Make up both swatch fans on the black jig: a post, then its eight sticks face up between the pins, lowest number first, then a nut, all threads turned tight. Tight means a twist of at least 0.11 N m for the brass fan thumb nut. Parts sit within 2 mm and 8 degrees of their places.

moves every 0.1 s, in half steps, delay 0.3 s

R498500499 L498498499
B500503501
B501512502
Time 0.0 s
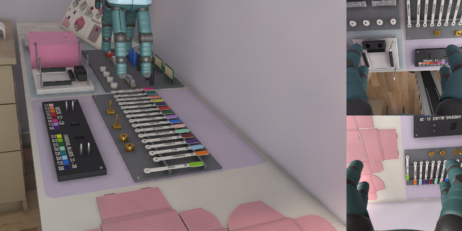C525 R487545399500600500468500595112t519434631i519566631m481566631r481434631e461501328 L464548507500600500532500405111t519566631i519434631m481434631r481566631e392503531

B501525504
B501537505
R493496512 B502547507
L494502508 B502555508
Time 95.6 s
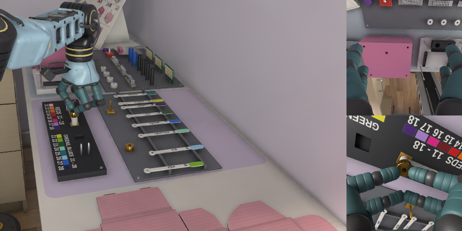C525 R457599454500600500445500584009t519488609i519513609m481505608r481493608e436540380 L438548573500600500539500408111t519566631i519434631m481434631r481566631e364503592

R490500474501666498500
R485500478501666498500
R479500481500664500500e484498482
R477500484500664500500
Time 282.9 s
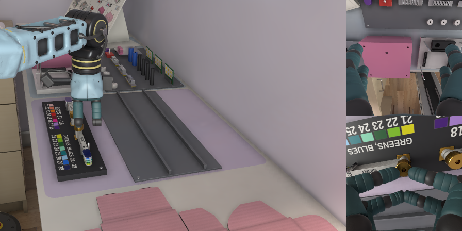C525 R463600438500600500485500599009t519487608i519512609m481505607r481495607e426542371 L438547573500600500539500408111t519566631i519434631m481434631r481566631e364503592

R496502489500552500500
R496502489500550500500
R495502491498550499500
R495502491498546499500
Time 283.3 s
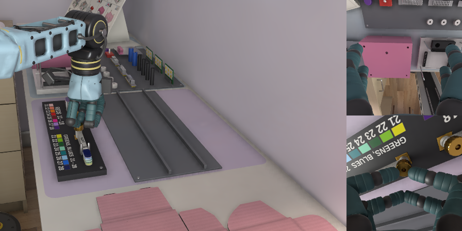C525 R463600436500600500513500599009t519487608i519512609m481505607r481495607e425541370 L438547572500600500539500408111t519566631i519434631m481434631r481566631e364503592

R495502491498542499500
R495502493500536500500
R495502493500526500500
hold
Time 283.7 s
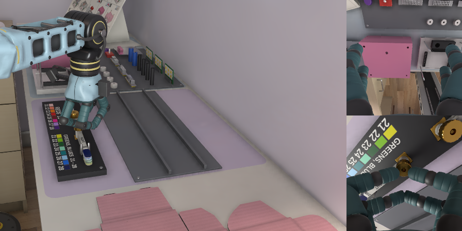C525 R463600435500600500541500591009t519487608i519512609m481505607r481495607e424541369 L438547573500600500539500408111t519566631i519434631m481434631r481566631e364503592

hold
hold
hold
R497502498500504500500
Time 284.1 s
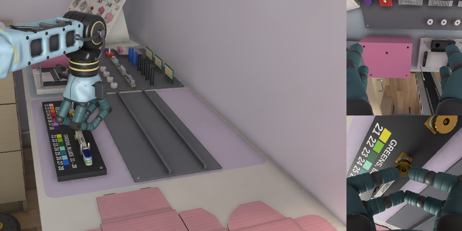C525 R463600434500600500551500586009t519487608i519512609m481505607r481495607e424541369 L438548573500600500539500408111t519566631i519434631m481434631r481566631e364503592

R497502498500508500500t500510493i500485489m500488490r500512490
R497502498500514500500
R495502496498520499500
R495502496498526499500i500485488
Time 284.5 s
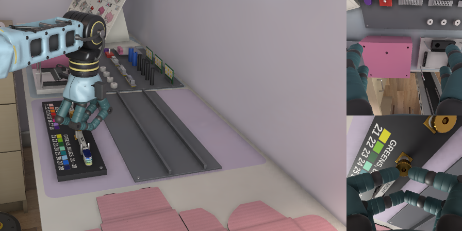C525 R463600434500600500552500585009t519487608i519512609m481505607r481495607e424541368 L438548573500600500539500408111t519566631i519434631m481434631r481566631e364503592

R494502495498532499500
R494502495500538500500
R492502494500542500500
R492502494500544500500
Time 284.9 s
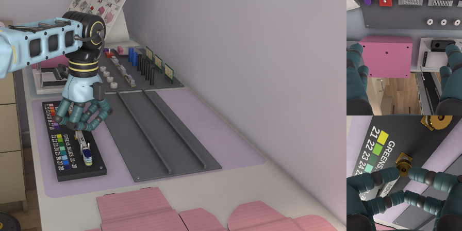C525 R462600434500600500561500579009t519487608i519512609m481505607r481495607e423541368 L438547572500600500539500408111t519566631i519434631m481434631r481566631e364503592

R492502494500544500500
R492502494500544500500
R491502495498546499500
R491502495498546499500
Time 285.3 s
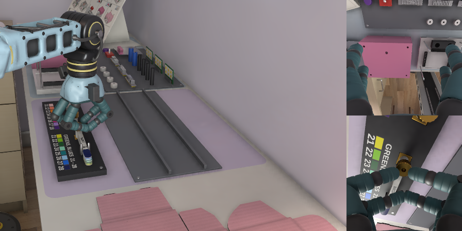C525 R462600433500600500577500564009t519487608i519512609m481505607r481495607e422540367 L438547572500600500539500408111t519566631i519434631m481434631r481566631e364503592

R491502495498546499500
R491502495500544500500e498494496
R491502495500544500500
R490502497500544500500
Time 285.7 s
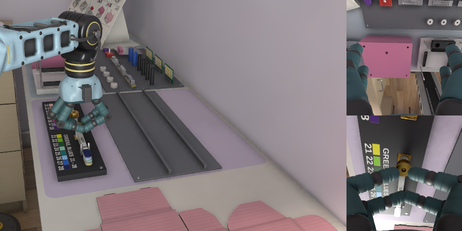C525 R461600432500600500590500543009t519487608i519512609m481505607r481495607e422540367 L438547573500600500539500408111t519566631i519434631m481434631r481566631e364503592

R490502497500546500500
R490502497500546500500
R490502497500546500500
R488502499500546500500
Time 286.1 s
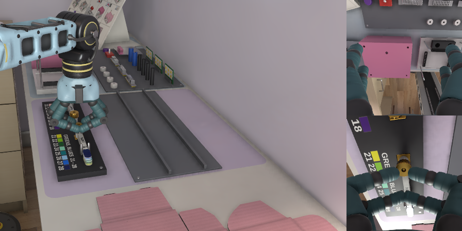C525 R459600432500600500598500517009t519487608i519512609m481505607r481495607e421539366 L438547573500600500539500408111t519566631i519434631m481434631r481566631e364503592

R490502500498546499500
R490502500498546499500
R490502500500546500500
R490502500500544500500
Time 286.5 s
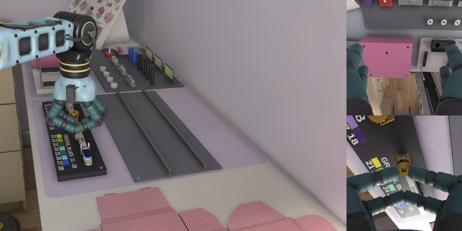C525 R458600432500600500600500496009t519487608i519512609m481505607r481495607e421539366 L438547573500600500539500408111t519566631i519434631m481434631r481566631e364503592

R490502500500544500500
R492502501500536500500
R493502499500528500500
R494502501500520500500
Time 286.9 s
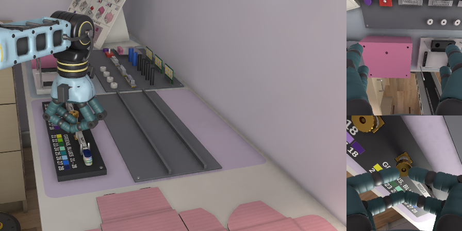C525 R457600432500600500596500472009t519487608i519512609m481505607r481495607e420539365 L438547573500600500539500408111t519566631i519434631m481434631r481566631e364503592

R494502501500518500500
R494502501500516500500
R494502501500516500500
R494502501500516500500
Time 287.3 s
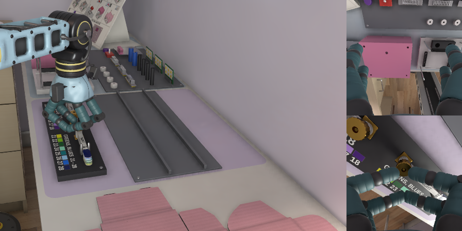C525 R457600432500600500591500458009t519487608i519512609m481505607r481495607e420539365 L438547573500600500539500408111t519566631i519434631m481434631r481566631e364503592

R494502501500516500500
R494502501500516500500
R494502501500516500500
R494502501499516502500
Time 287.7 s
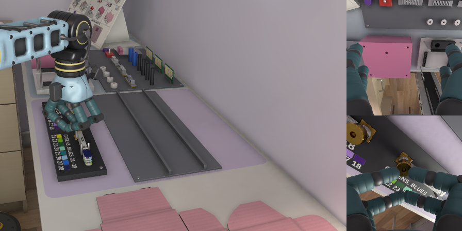C525 R456600433500600500586500449009t519487608i519512609m481505607r481495607e420540365 L438547572500600500539500408111t519566631i519434631m481434631r481566631e364503592

R496502499499514502500
hold
R498500499500498500500
hold
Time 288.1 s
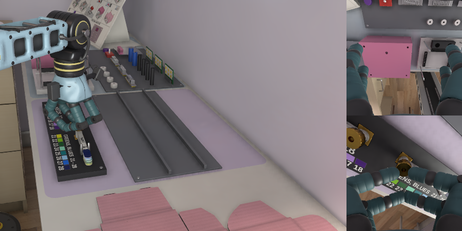C525 R456600433500600500582500443009t519487608i519512609m481505607r481495607e419540365 L438547573500600500539500408111t519566631i519434631m481434631r481566631e364503592

hold
hold
hold
R497500500500502500500
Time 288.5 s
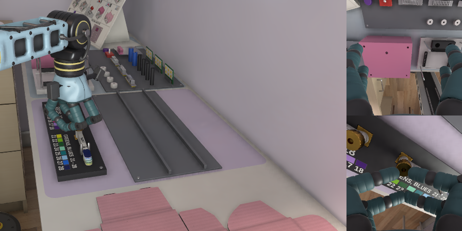C525 R456600433500600500582500443009t519487608i519512609m481505607r481495607e419540365 L438547573500600500539500408111t519566631i519434631m481434631r481566631e364503592

R497500500500504500500
R497500500500508500500t500510492m500488489r500512489
R497500500500510500500
R497500500500514500500
R496500502500516500500
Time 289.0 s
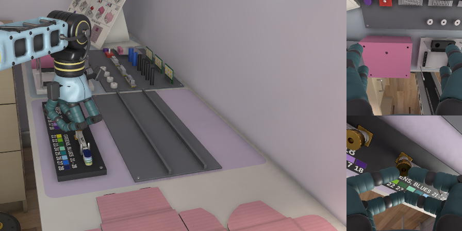C525 R456600433500600500581500442009t519487608i519512609m481505607r481495607e419540366 L438547572500600500539500408111t519566631i519434631m481434631r481566631e364503592

R496500502500516500500
R497500500500512500500
R498500499500498500500
hold
